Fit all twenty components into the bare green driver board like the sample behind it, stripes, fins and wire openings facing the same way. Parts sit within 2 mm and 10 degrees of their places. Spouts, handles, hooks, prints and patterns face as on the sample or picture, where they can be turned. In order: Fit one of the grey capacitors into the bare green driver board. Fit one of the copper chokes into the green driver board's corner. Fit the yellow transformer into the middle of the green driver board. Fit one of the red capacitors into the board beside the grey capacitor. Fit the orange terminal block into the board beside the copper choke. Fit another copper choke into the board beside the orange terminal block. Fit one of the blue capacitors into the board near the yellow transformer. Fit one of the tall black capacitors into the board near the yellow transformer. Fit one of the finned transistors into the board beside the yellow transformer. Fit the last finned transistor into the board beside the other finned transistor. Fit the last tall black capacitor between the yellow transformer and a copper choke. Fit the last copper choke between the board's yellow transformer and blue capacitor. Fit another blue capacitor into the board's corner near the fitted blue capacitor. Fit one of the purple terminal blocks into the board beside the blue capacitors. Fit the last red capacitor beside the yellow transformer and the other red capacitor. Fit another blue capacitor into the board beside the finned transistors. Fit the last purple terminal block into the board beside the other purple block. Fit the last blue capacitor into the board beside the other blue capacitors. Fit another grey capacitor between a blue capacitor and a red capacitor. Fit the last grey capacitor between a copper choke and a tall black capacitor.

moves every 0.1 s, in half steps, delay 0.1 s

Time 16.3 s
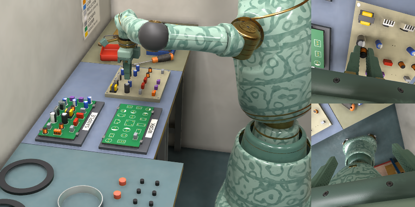C531 R539675748501600500538500592110e581636805 L471732668499600500519500598014e498663602

L485500388
L485498388
L485500388
L483500390
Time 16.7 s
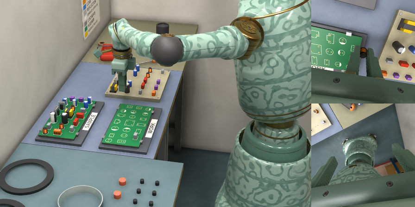C531 R539675748501600500538500592110e581636805 L467732644499600500519500598014e509667585

L483500390
L485500390
L485500388
L485502388
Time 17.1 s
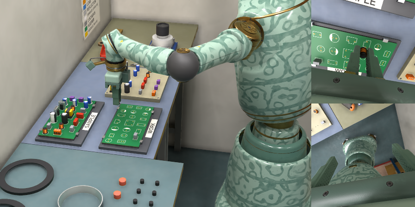C531 R539675748501600500538500592110e581636805 L464732621499600500519500598014e520672573

L485504390
L486506400
L487510410
L489514427
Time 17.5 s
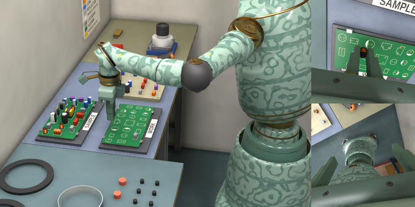C531 R539675748501600500538500592110e581636805 L461733599500600500519500598014e527676568

L493518445
L495520467
L498518484
L501510494
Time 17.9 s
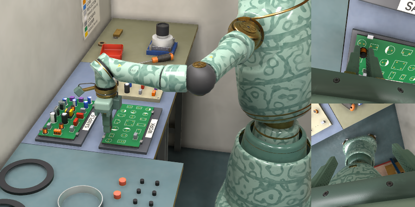C531 R539675748501600500538500592110e581636805 L459738591500600499519501598014e529677567

hold
hold
hold
L500516502
L500532502
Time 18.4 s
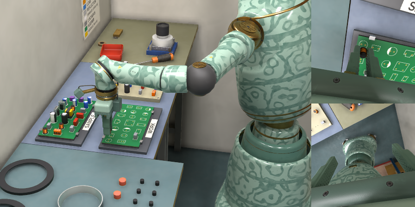C531 R539675748501600500538500592110e581636805 L459738591499600499519501598014e529677568

L500530500
L502520498
L502512498
L502510500
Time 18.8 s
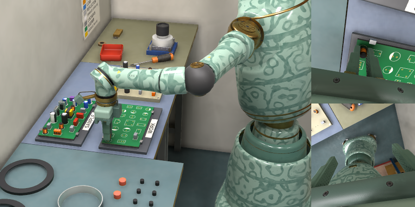C531 R539675748501600500538500592110e581636805 L460744591500600499519501598014e528678568

L500506500
hold
hold
L500500500500500500528
hold
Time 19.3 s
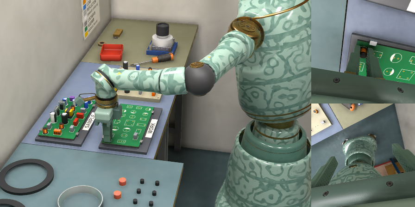C531 R539675748501600500538500592110e581636805 L459745591500600499519501598014e528678568

L500498500
L502492500
L502480502
L501466508
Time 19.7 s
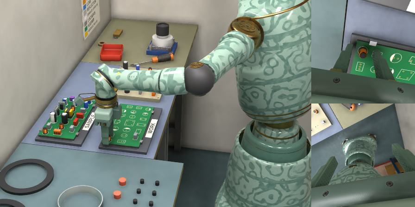C531 R539675748501600500538500592110e581636805 L459744591500600499519501598042e528678568

L501452532
L500446558
L498460584e468480519
L498482602e455472528
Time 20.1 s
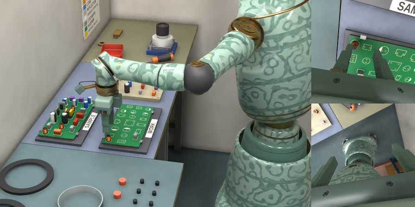C531 R539675748501600500538500592110e581636805 L459735600499600499519501598042e525675570

L499494610
L499498610
L499498612
L499498612
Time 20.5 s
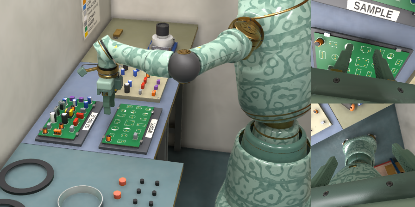C531 R539675748501600500538500592110e581636805 L459733623499600499519501598042e513670579

L499500612502500500500
L499500610
L499498610e450478576
L499500610e454476582
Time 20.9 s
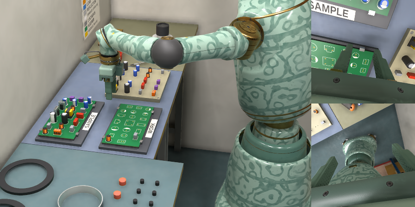C531 R539675748501600500538500592110e581636805 L458734648499600499519501598042e502665594

L498504602
L499510588
L499514572
L499518554
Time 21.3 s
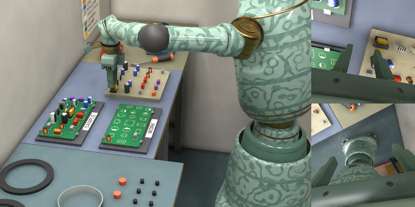C531 R539675748501600500538500592110e581636805 L458735669500600499519501598042e495663610

L499518532
L500518516
hold
L502502500
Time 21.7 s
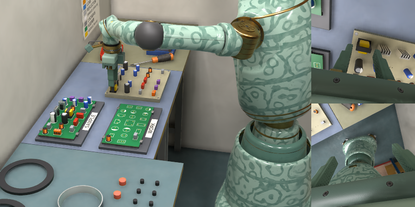C531 R539675748501600500538500592110e581636805 L458739675499600500519500598042e493665614

hold
hold
L500514500
L500526500
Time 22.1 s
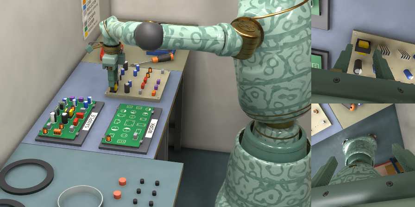C531 R539675748501600500538500592110e581636805 L458740675499600500519500598042e493666614

L500528500
L500520498
L502510498
hold
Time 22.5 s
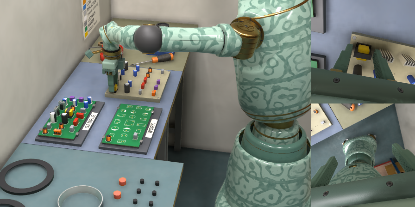C531 R539675748501600500538500592110e581636805 L458745675499600500519500598042e492668614

hold
L500500500500498500460
hold
hold
hold
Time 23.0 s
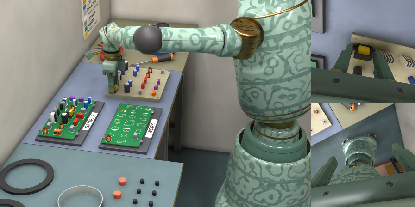C531 R539675748501600500538500592110e581636805 L458746675499600500518500598042e492668615

hold
hold
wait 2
L502496500
L502482500500502500500
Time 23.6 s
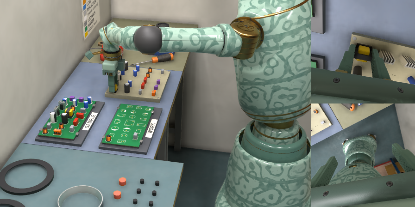C531 R539675748501600500538500592110e581636805 L458746675499600500518500598031e492668615

L503466494
L509454469
L520450442
L526462414
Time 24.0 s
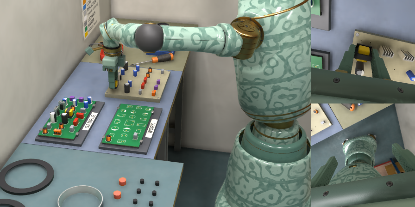C531 R539675748501600500538500592110e581636805 L459738671499600500519500598031e495664607

L532478399
L534492393
L535498391
L533500391
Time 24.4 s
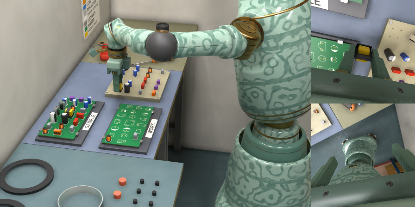C531 R539675748501600500538500592110e581636805 L465734650499600500519500598031e507666587

L535502391
L532506399
L529512410
L523516428
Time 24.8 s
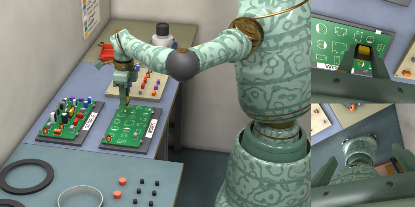C531 R539675748501600500538500592110e581636805 L472735628499600500519500598031e522674572

L517520445
L509520467
L506518482
L503510492
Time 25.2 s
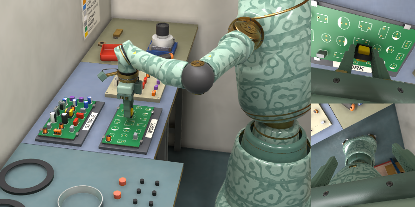C531 R539675748501600500539500592110e581636805 L475739618499600500519500598031e528677568

hold
L500500500
hold
L502500500
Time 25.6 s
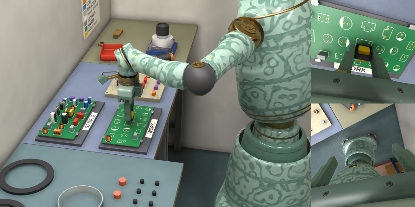C531 R539675748501600500538500592110e581636805 L475740617500600500519501598031e528677568

L502506500
L502514502
L500516502
L500514500
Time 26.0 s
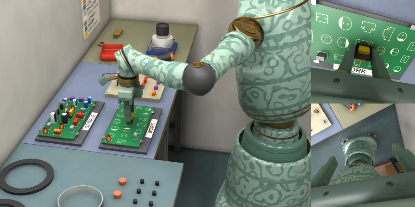C531 R539675748501600500538500592110e581636805 L475742617500600500519501598031e528677568

L500512500
L502510500
hold
hold
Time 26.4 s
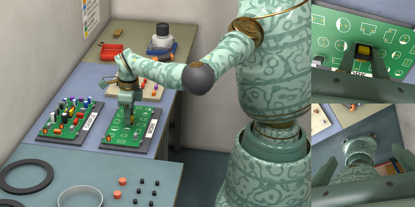C531 R539675748501600500538500592110e581636805 L475744617499600500519501598031e528678568

hold
L502500500500500500510
L502500500500500500507
L500498500
L500492498
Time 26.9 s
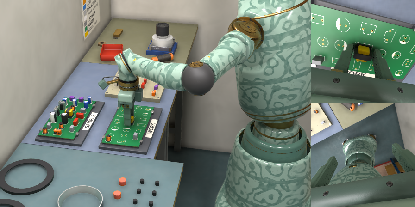C531 R539675748501600500538500592110e581636805 L475745617500600500519501598038e528678568

L500480498
L502466500
L501442506
L503426514
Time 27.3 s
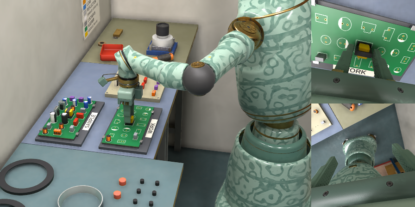C531 R539675748501600500538500592110e581636805 L475739617499600500519500598038e528677568

L508434543
L513456574e457468528
L515478592e446458539
L516492600e441456547
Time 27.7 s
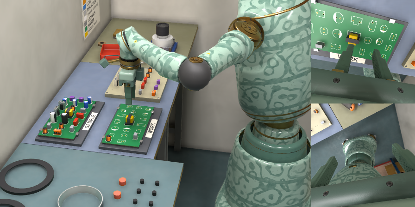C531 R539675748501600500539500592110e581635805 L477727629499600499518501598038e521671573

L518498602
R500498500 L518500604
L518500604
L516502602
